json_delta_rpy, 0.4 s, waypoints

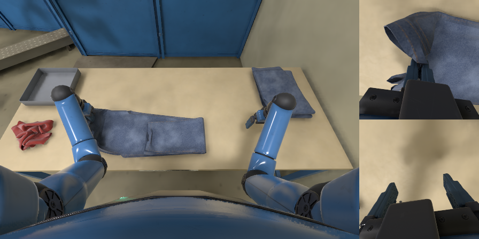R 482 -391 912, 9 0 -100, 0 -100 0, 94. L 524 459 907, 10 2 -99, 1 -100 -2, 10. Base. Head 0 60. Camera 97 1 1641, 50 0 -87, 0 -100 0

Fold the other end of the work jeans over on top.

{"right": {"position": {"x": -0.3, "y": -0.3, "z": -0.3}}, "left": {"position": {"x": -0.5, "y": -46.3, "z": 38.5}, "rotation": {"roll": 0.7, "pitch": -4.0, "yaw": 0.0}, "grip": 0.08}, "base": {"forward": 0.1, "left": 0.0, "turn_left": 0.0}, "head": {"pan": -0.1, "tilt": 0.0}}
